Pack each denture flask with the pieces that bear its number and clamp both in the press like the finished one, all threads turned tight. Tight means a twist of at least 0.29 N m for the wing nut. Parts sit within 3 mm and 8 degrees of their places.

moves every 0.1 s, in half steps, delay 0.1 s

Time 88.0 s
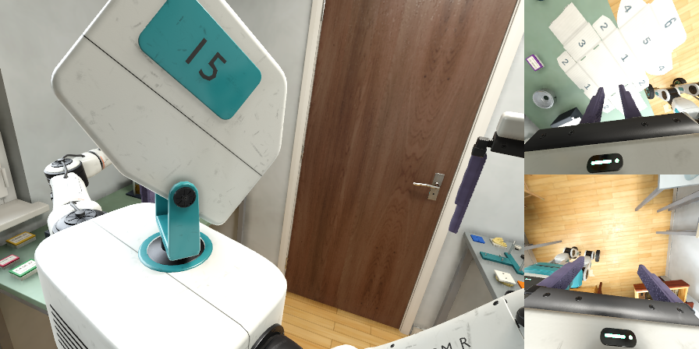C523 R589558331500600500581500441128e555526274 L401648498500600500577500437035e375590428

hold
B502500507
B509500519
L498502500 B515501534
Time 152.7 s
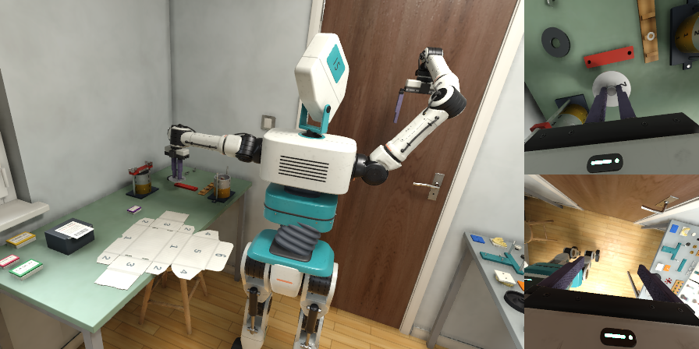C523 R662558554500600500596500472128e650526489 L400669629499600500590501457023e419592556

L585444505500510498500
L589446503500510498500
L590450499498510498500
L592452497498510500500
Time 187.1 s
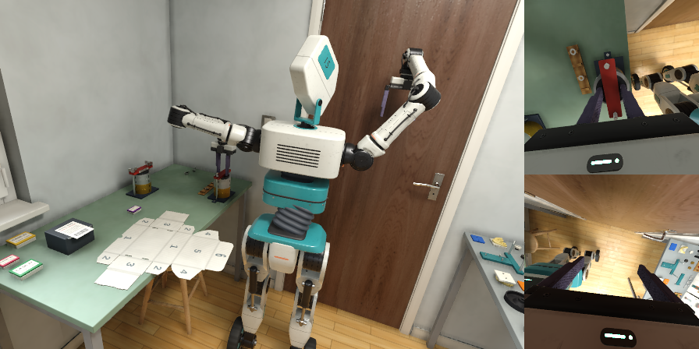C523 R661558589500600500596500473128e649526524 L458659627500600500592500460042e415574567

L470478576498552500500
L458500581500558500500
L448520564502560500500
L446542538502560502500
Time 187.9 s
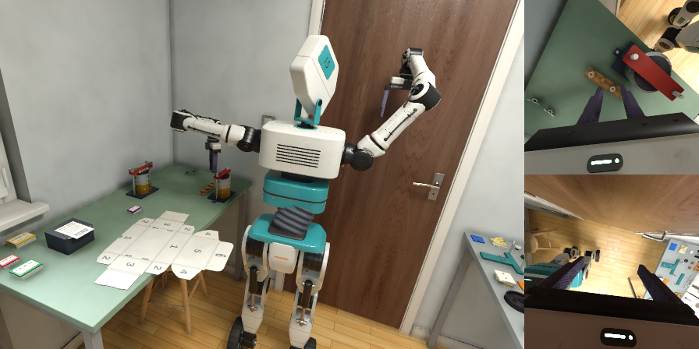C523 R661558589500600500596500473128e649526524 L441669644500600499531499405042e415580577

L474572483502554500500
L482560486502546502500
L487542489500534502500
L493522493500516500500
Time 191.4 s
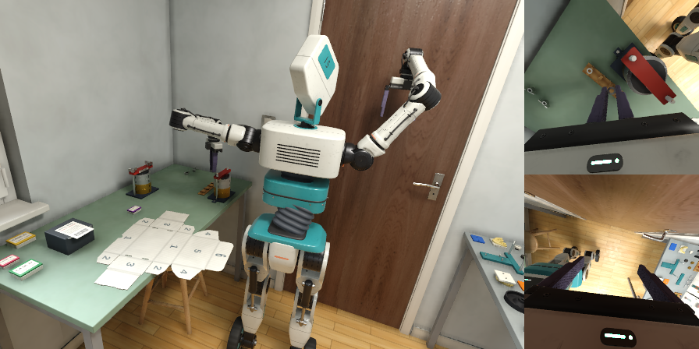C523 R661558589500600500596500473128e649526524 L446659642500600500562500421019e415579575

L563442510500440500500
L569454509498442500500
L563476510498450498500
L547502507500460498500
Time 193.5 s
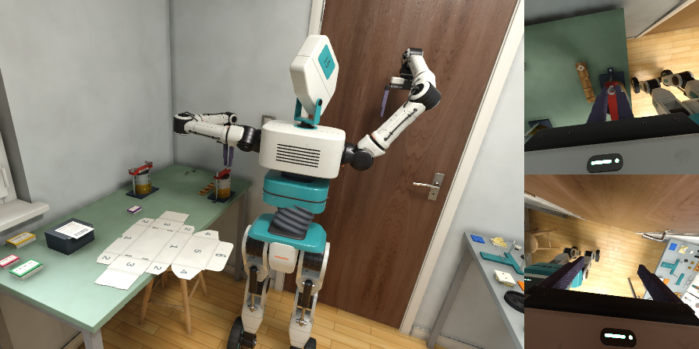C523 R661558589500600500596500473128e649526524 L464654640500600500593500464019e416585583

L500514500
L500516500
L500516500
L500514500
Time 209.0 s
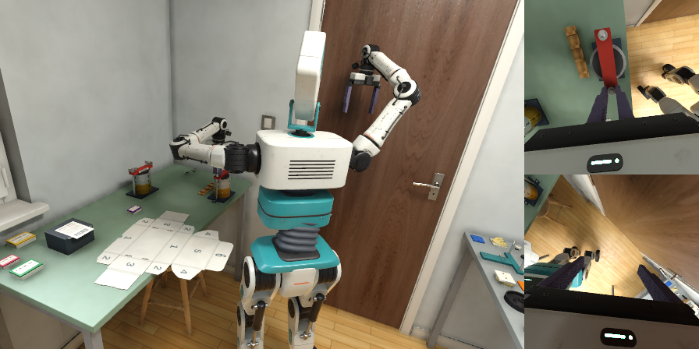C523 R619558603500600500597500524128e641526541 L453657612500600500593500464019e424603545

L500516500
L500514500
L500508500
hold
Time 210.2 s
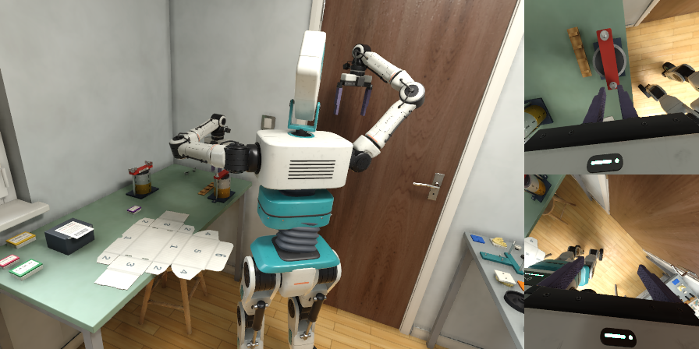C523 R600560586500600501597499524128e645528537 L447646612500600500591500459028e422599544

R440506444e500500498 L423468496500514500500
R440504444e494496499 L421492494498512500500
R440504444e489490495 L429508497500510500500
R440506446e488490499 L450520499500508500500
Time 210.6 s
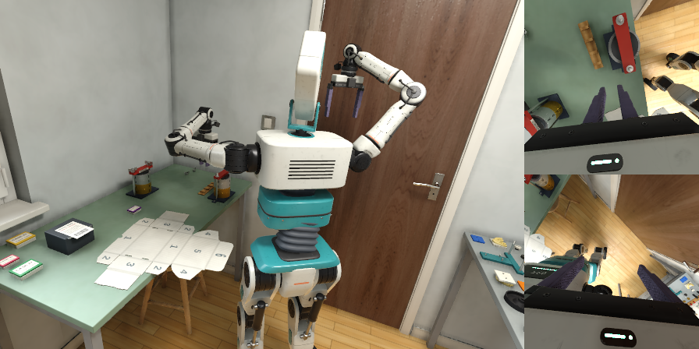C523 R589561575500600501597499524128e644527536 L432645611500600500588500452028e419596540

R442506448e486490501 L472524499500506502500
R453504459e486494505 L488518499
R469502469e491498511
R484502484e497500510 L500500500500500500500
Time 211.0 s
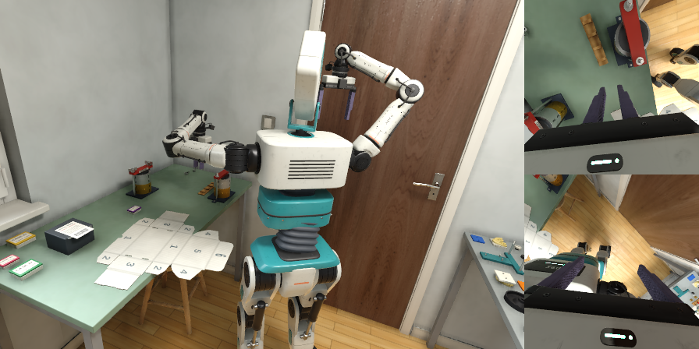C523 R579562565500600501597499524128e641525537 L428648611500600500586500449028e418597539

hold
hold
hold
B500500495
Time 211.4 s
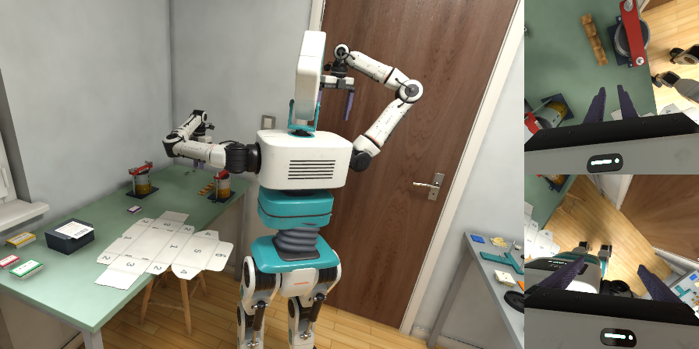C523 R578562565500600500597500524128e641525538 L428648611500600500586500449028e418597539

B500500482
L502500502 B500500464
L504500502 B500500449
L504500502 B500500441
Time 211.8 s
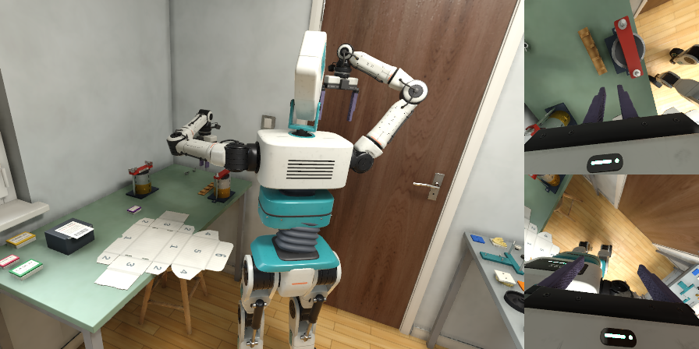C523 R584562561500600500599500515128e644525528 L440648622500600500581500441028e423597551

B500500442
B500500450
B500500465
B500500484
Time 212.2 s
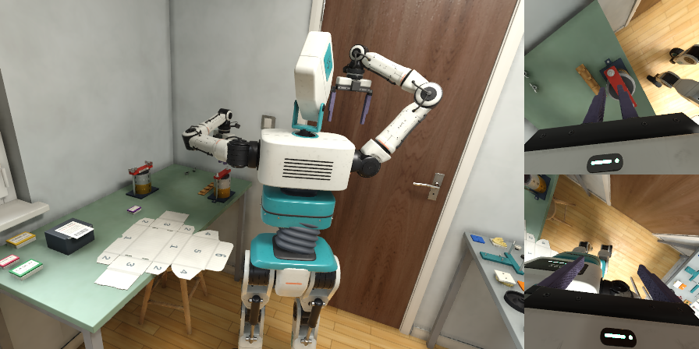C523 R593562555500600500600500499128e648525513 L460648637500600500571500430028e433597569

L496500498 B504500503
B513500519
B525501534
L498504504 B536501546
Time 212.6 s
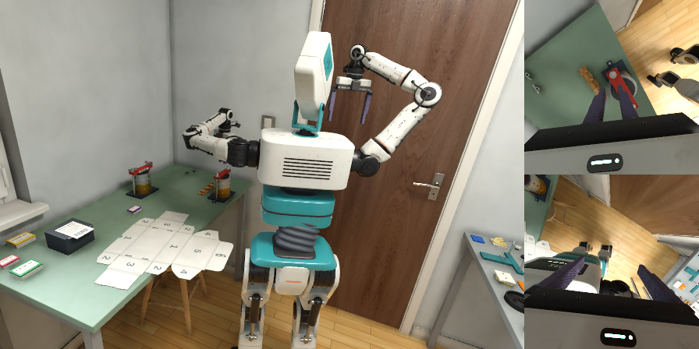C523 R589562565500600500600500506128e647525523 L451648638499600500576501434028e429597569

R497500506 L496504502 B544502557
R496500504 B549503565
B553504570
L498502498 B554504571
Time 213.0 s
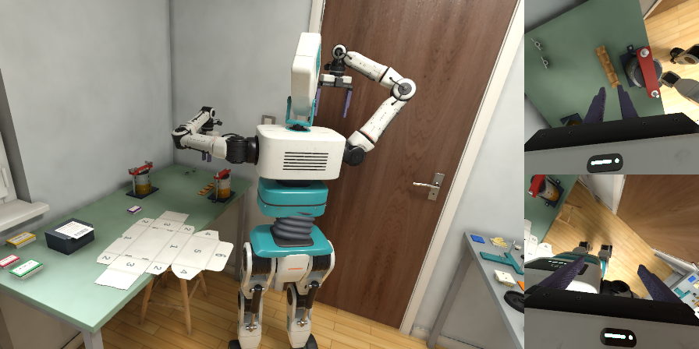C523 R573562595500600500597500526128e638525563 L422648638500600500587500451028e416597566

B552503570
B548503565
B542502556
L500498500 B534502545
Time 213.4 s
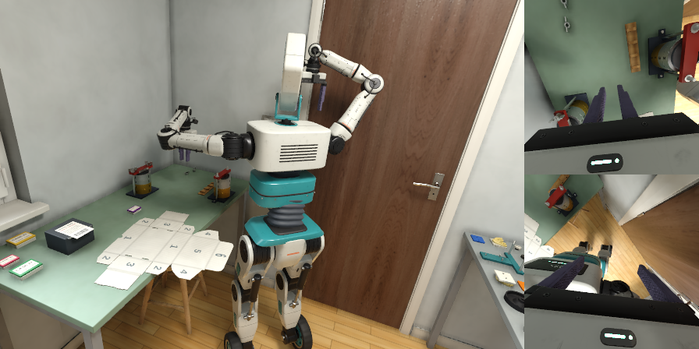C523 R555562617500600500591500542128e622525602 L399648633500600500594500467028e403597560

B524501533
R504500496 L504498500 B513500518
L504498500 B505500502
L504496502 B506500484
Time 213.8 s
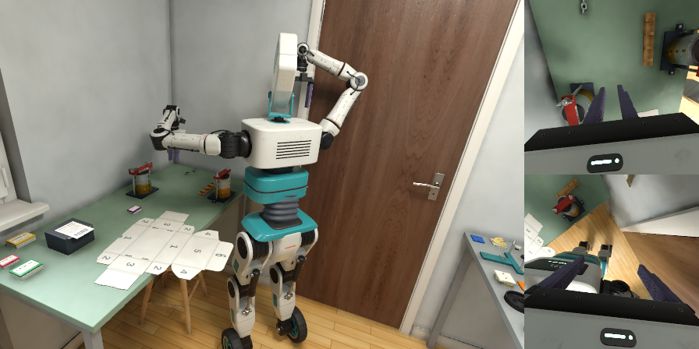C523 R547562624500600500588500548128e615525614 L391648631500600500596500473028e399597559

B512500467
R501500506 L501502506 B520499452
B525499442
R502500502 B527498437
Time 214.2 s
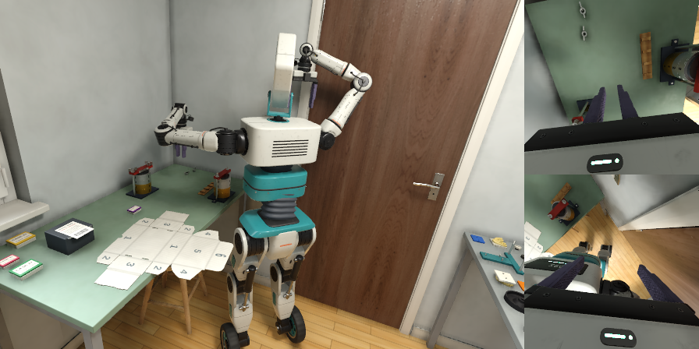C523 R553562628500600500594500535128e619525609 L400648657500600500592500460028e398597584

B526498437
B524499443
B519500454
B513500470
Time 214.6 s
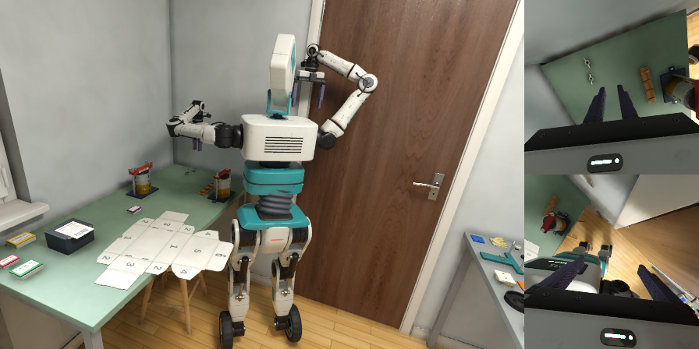C523 R562562633500600500598500519128e624525602 L416648688500600499583500445028e402597616

B505499487
R498500498 L498498496
hold
hold
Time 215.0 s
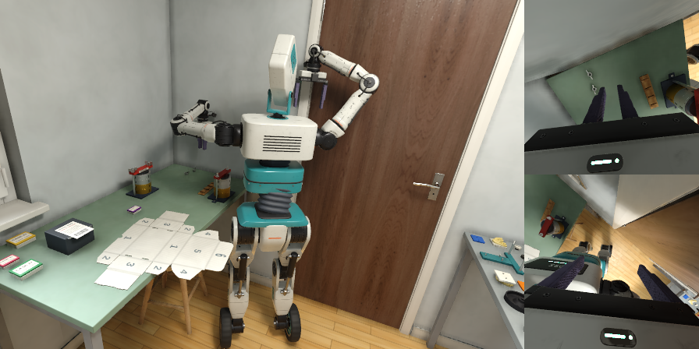C523 R563562633500600500599500516128e624525602 L418648691500600500582500443028e402597620

hold
hold
hold
hold
hold
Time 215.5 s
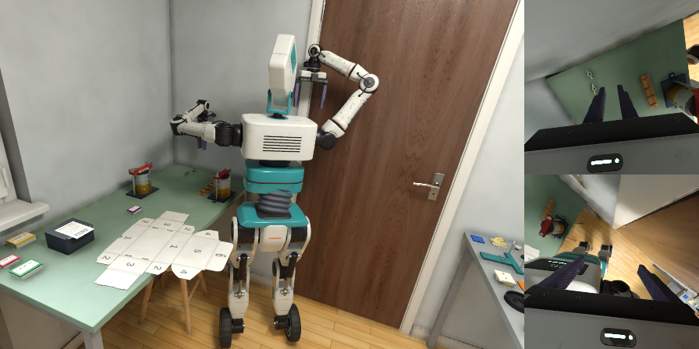C523 R563562633500600500599500516128e624525602 L418648691500600500582500443028e402597620

hold
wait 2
L476510500
L454524503
L446554504
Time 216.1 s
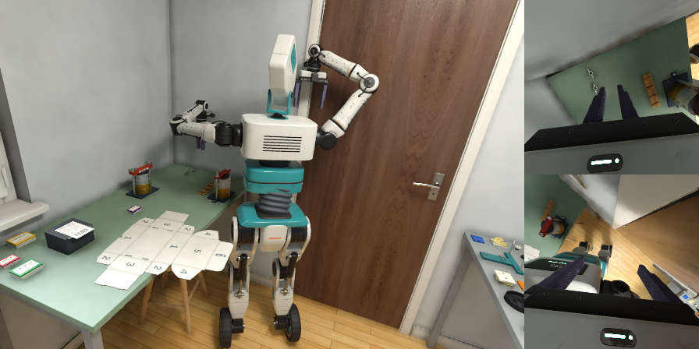C523 R563562633500600500599500516128e624525602 L412652692500600500582500443028e402598619

L446580504
L448594503
L452596503
L454594503
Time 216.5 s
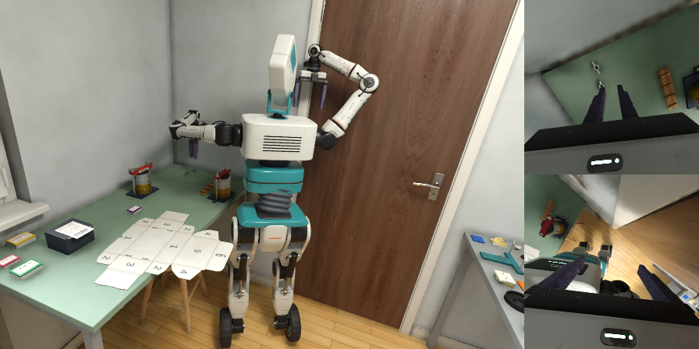C523 R563562633500600500599500516128e624525601 L402670692500600499582499443028e402605618

L456584505
L466564503
L474544501
L486522501
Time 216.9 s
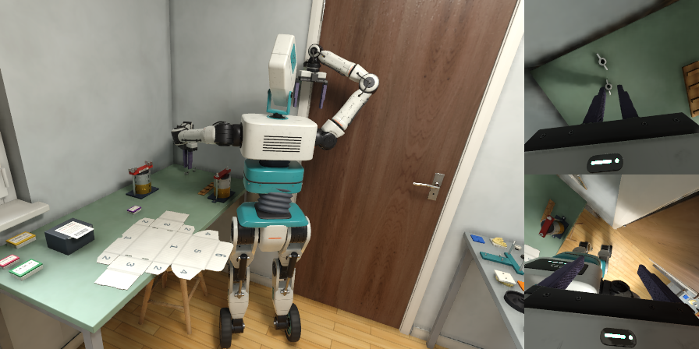C523 R563562633500600500599500516128e624525601 L393685693500600499582500443028e404610619

hold
hold
hold
L498500500
hold
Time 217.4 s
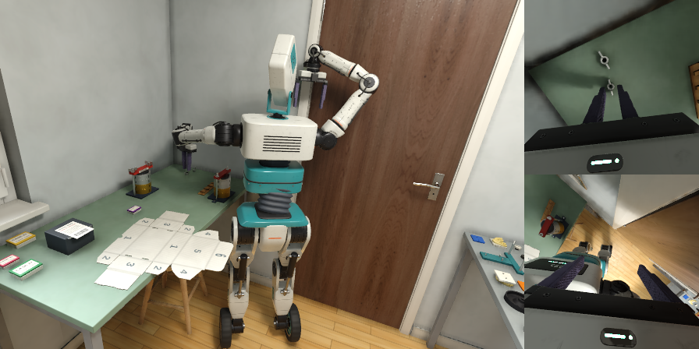C523 R563562633500600500599500516128e624525602 L393685693500600500582500443028e405610619

L500500500
hold
L500502500
L500512502500496500500
L498524504500494500500
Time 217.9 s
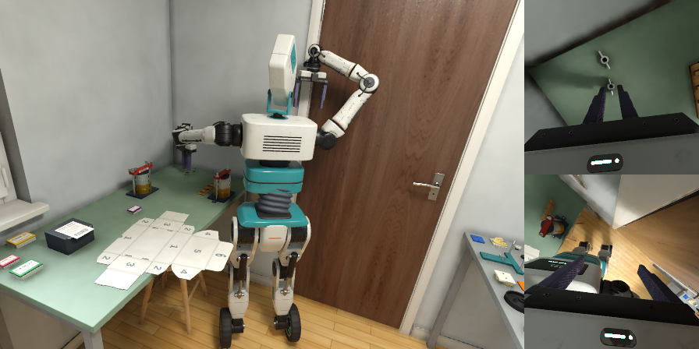C523 R563562633500600500599500516128e624525602 L393686693500600500582500443028e405611619

L498530504500494500500
L500528502500496500500
L500524502
L500518500
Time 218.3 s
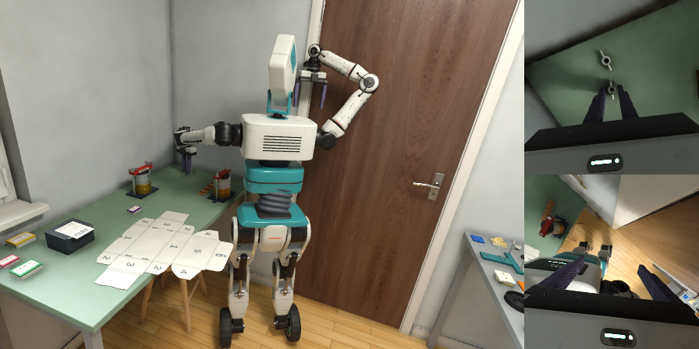C523 R563562633500600500599500516128e624525602 L393692694500600500584500446028e407613621

L500510500
hold
hold
hold
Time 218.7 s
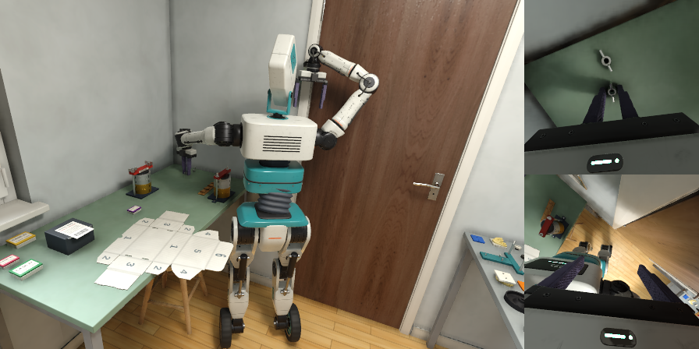C523 R563562633500600500599500516128e624525602 L393694694500600500584500446028e408614621

L500500500500498500484
hold
hold
hold
hold
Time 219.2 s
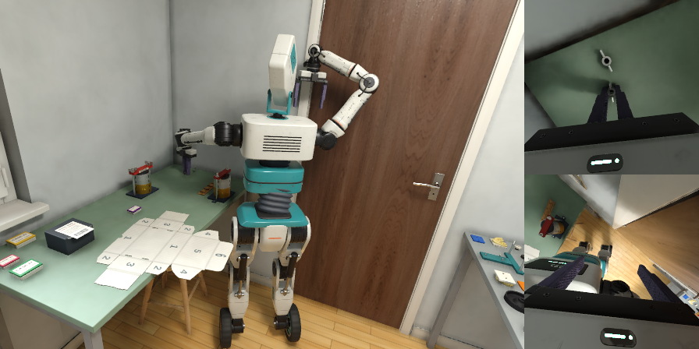C523 R563562633500600500599500516128e624525602 L393694694500600500585500447017e408614621

hold
L500488500500500500493e494486497
L500468500
L509448493
L528432481500496498500
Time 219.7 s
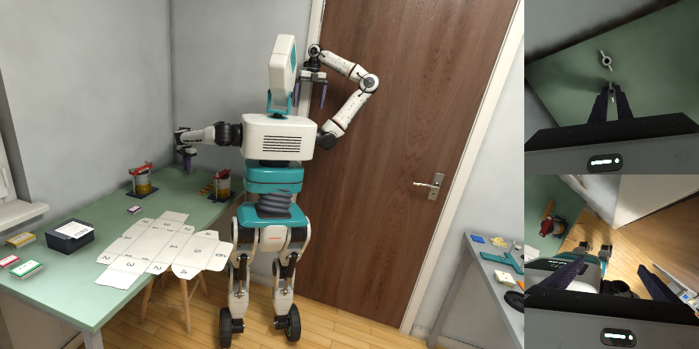C523 R563562634500600500599500516128e624525602 L394688693500600500585500447017e405610619

L545428467500494498500
L560434456500494500500
L571444448498494500500
L577452446498494498500
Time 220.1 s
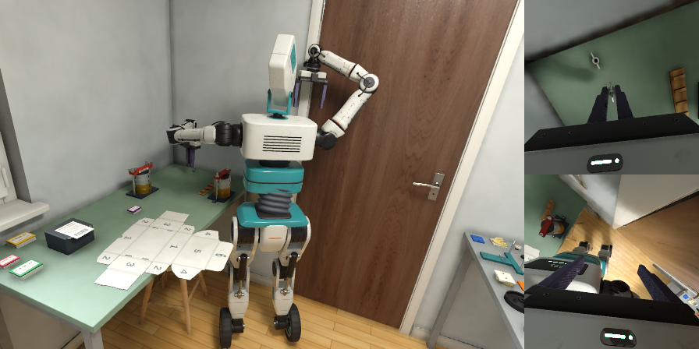C523 R563562633500600500599500516128e624525602 L404675686499600501587501450017e397606609

L577456446498494498500
L579458444498492498500
L581460443498492498500
L580462441498494498500
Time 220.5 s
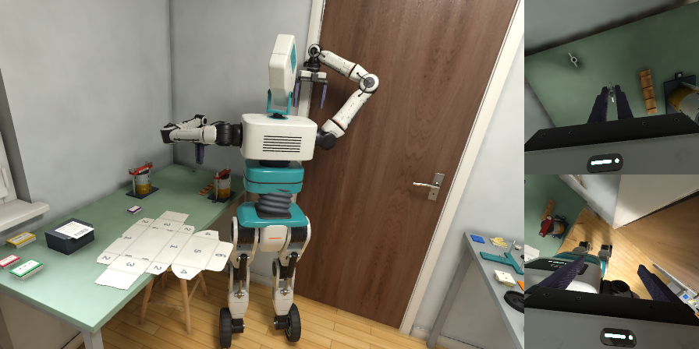C523 R563562633500600500599500516128e624525602 L421665674499600501589501455017e394604604

L580464441498494498500e495488494
L583464443498494498500e498488502
L583466443498492498500
L582468441498492498500
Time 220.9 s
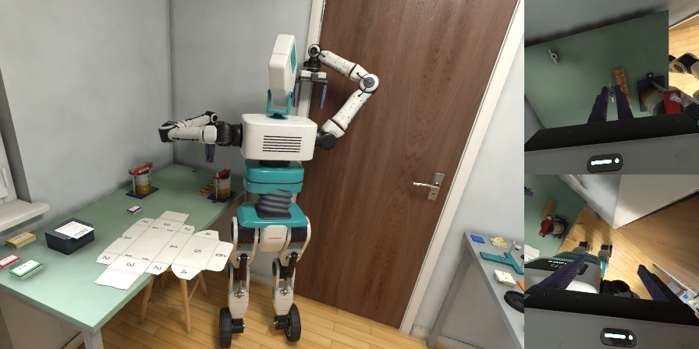C523 R563562633500600500599500516128e624525602 L439657661499600501591501459017e393602603

L581472443498494498500
L577476448498494498500
L566482457e513494529
L549488467498496498500e510482523
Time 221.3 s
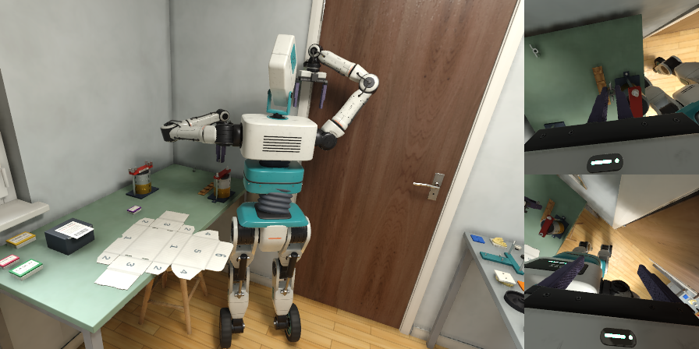C523 R563562633500600500599500517128e624525602 L456651649499600500593501464017e396602609

L530494481e506484516
Le503494506
L502500498
hold
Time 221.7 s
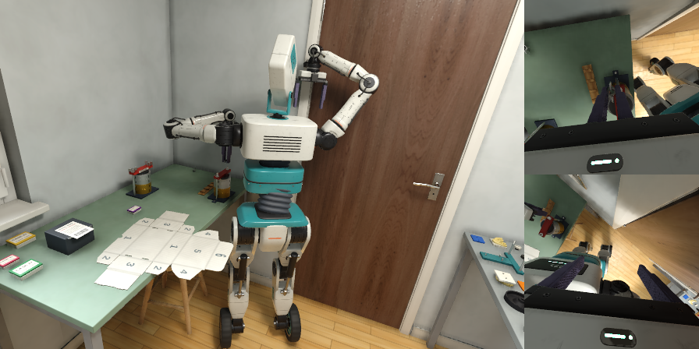C523 R563562633500600500599500517128e624525602 L461650646500600499594500465017e397600611

hold
hold
hold
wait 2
L507504489
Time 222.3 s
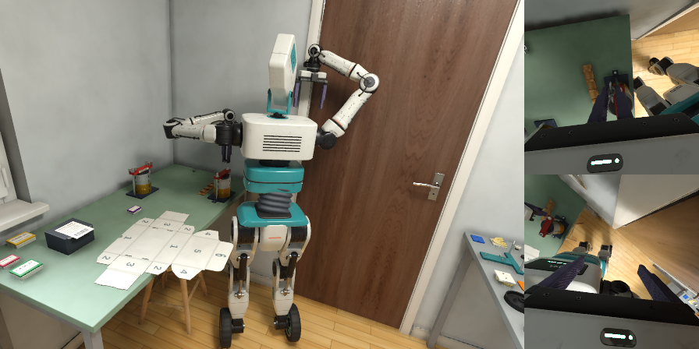C523 R563562633500600500599500516128e624525602 L461650646500600499594500465017e397600611

L514506476
L513508474
L510510479500500500500
L505510487
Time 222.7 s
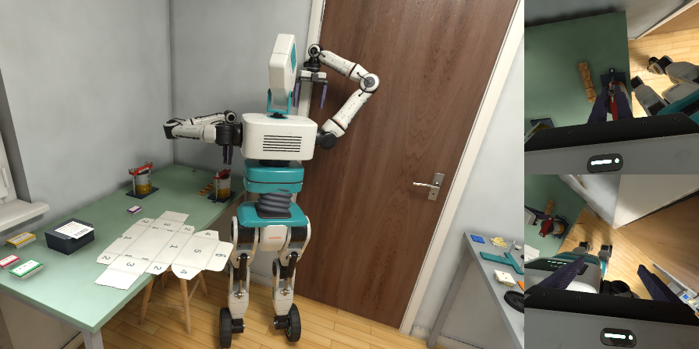C523 R563562633500600500599500516128e624525602 L463652641500600500594500465017e397601610

L502508496
L500510500
L500516500
L500518500
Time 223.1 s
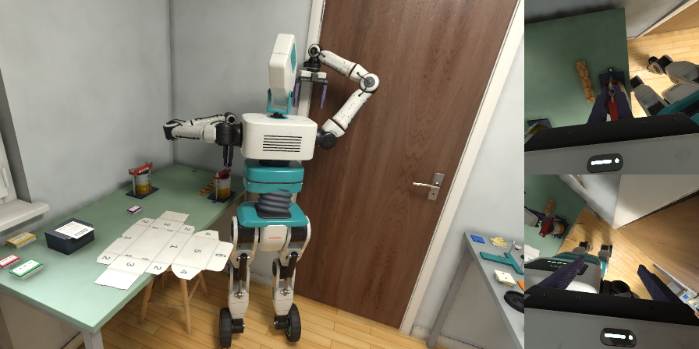C523 R563562633500600500599500516128e624525602 L464655640500600499594500465017e397602610

L500516500502506500500
L500508500502538500500
L500502502500574500500
L500502502500590500500
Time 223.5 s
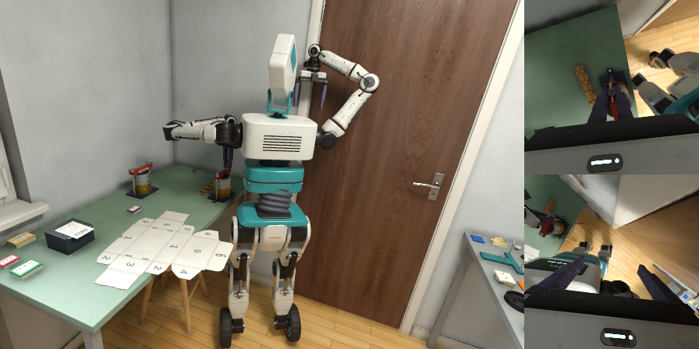C523 R563562633500600500599500516128e624525602 L463656640500600500580500440017e397603609

L500502502500592500500
L500502502500592500500e498496500
L500502502500586500500
L500502502500554500500
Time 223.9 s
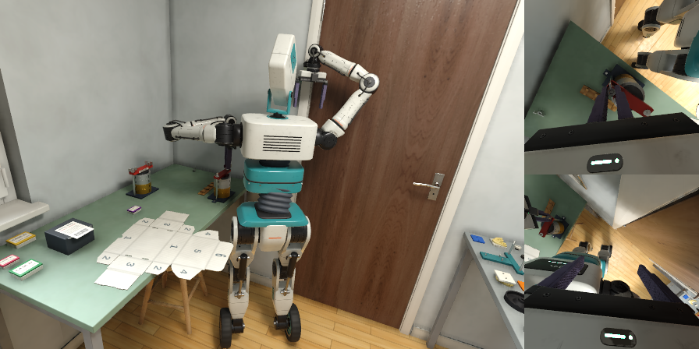C523 R563562633500600500599500516128e624525602 L463656640499600500524500403017e396602610

hold
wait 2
L500502502500500500533
hold
hold
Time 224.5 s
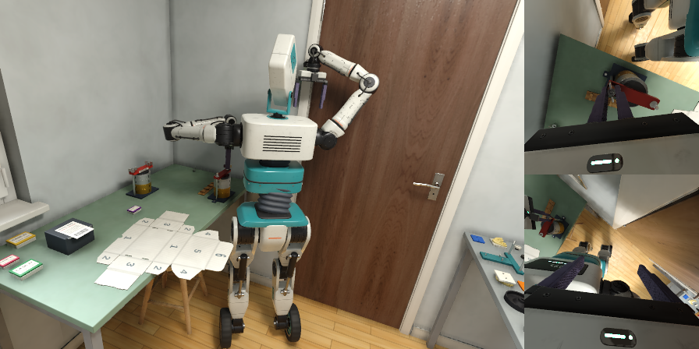C523 R563562633500600500599500516128e624525602 L463656640499600500516500401017e397602610

hold
hold
hold
L488500505500496500500
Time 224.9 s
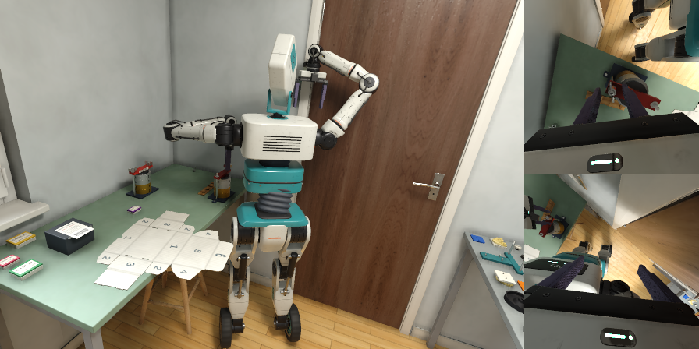C523 R563562633500600500599500516128e624525602 L463657641499600500516500401050e397602610

L465500514500492500500
L456500525500490498500
L463500530500490498500
L481500534502490500500
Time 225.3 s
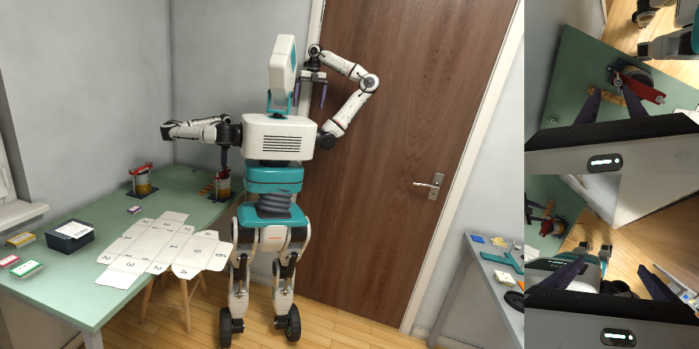C523 R563562633500600500599500516128e624525602 L455657646501600499523499403051e394601604

L500500540502488502500
L520500540502488502500
L536500533500490500500
L546500517500490500500
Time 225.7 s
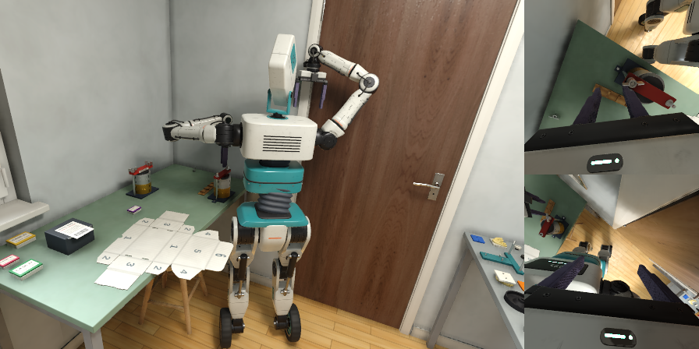C523 R563562633500600500599500516128e624525601 L459657652500600499530499405051e398603611

L548498501502488500500e524500538
L541500484502488500500
L527500469500490500500
L508500461500490498500
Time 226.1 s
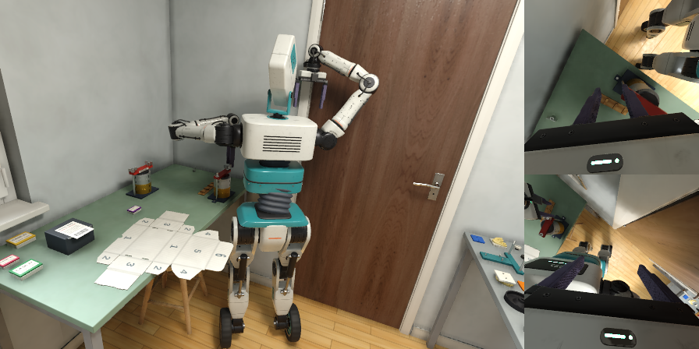C523 R563562634500600500599500516128e624525602 L467657650499600500538501408050e401603617

L489500455500490498500
L472500459500488498500
L457500468498488500500
L448502483498490500500
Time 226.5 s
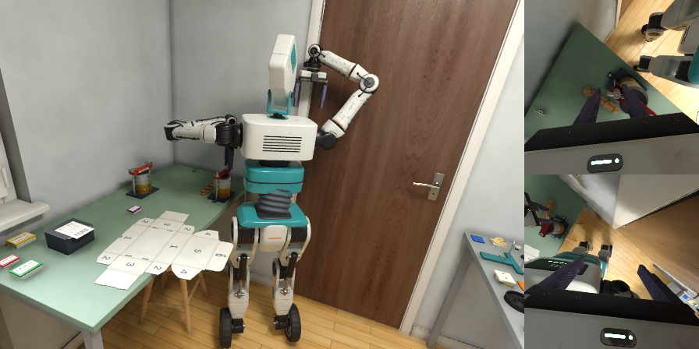C523 R563562633500600500599500516128e624525602 L460657642500600501547500412050e396602608

L450502501498490500500
L460500520500490500500
L475500533500490502500
L494500541500490502500
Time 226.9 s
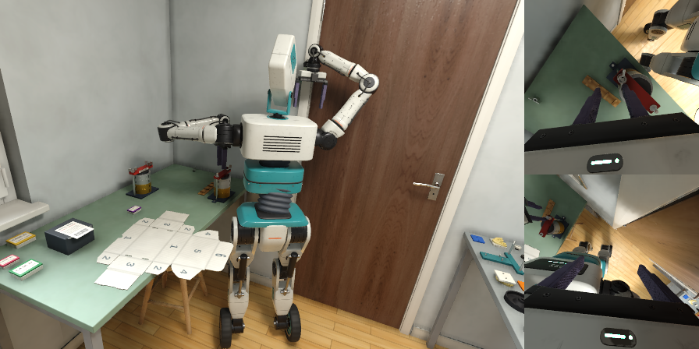C523 R563562633500600500599500516128e624525602 L453657645500600500552500415051e393601602

L515500545500490500500
L530500537500488500500
L541500526502488502500
L545500509502488500500
